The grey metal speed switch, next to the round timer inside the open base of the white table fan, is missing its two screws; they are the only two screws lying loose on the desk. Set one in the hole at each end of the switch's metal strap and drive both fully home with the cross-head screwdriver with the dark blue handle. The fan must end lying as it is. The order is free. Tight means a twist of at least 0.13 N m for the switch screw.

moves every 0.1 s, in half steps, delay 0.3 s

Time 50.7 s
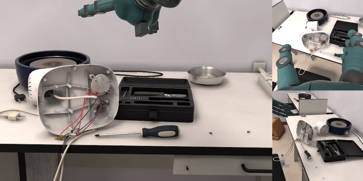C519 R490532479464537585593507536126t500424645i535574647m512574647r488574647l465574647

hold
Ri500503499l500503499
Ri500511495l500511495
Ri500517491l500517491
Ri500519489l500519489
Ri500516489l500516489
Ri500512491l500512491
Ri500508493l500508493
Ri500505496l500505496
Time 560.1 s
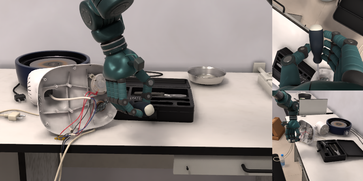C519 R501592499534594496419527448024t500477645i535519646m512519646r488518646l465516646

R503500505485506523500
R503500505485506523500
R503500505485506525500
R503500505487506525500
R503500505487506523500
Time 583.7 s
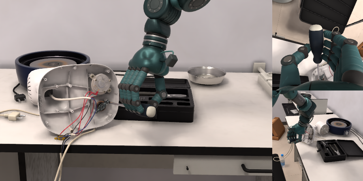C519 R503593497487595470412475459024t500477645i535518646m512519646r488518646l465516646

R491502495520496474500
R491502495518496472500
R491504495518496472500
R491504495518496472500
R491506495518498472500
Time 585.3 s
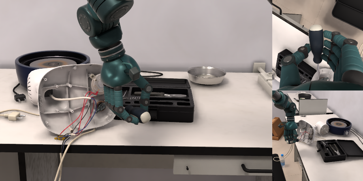C519 R499595496535594502417532455024t500477645i535518646m512519646r488518646l465516646

hold
R499500504
hold
hold
hold
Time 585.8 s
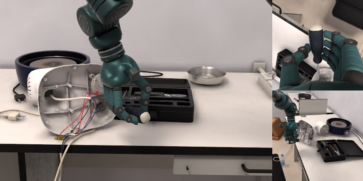C519 R499595497535594502417532455024t500477645i535518646m512519646r488518646l465516646

R499500502496502505500
R501500502495502511500
R503498503494502515500
R501498502491502516500
R501500504491504516500
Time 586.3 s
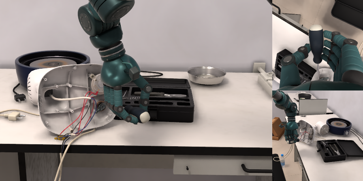C519 R499595497531595500415527455024t500477645i535518646m512519646r488518646l465516646

R501500502491504518500
R501500502491502516500
R501498502494502515500
R501500502494502515500
R501498502492502514500
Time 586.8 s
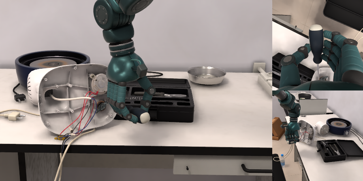C519 R499595497518598493411513455024t500477645i535519646m512519646r488518646l465516646

R501500502492502512500
R501500502494502513500
R501500502494502515500
R503498503492502514500
R501498502492502512500
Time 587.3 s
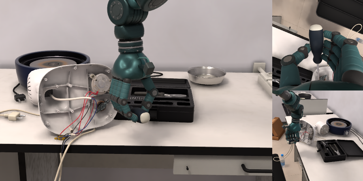C519 R500595497507599487410500457024t500477645i535519646m512519646r488518646l465516646

R501500502494502513500
R501500502494502513500
R501500502492502514500
R501500502491502516500
R503500503491502516500
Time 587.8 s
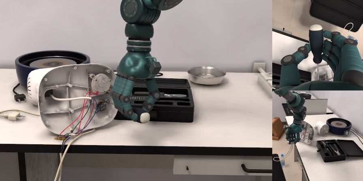C519 R500595497494598481410486459024t500477645i535519646m512519646r488518646l465516646

R503500503491502516500
R501502502491504518500
R501502502491504518500
R501502502491502518500
R503500503493502517500
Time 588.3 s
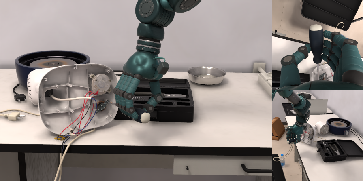C519 R500595498480595475412472463024t500477645i535518646m512519646r488518646l465516646

R503500503494502515500
R501500502492502512500
R501502502492502512500
hold
R499500502499500504500
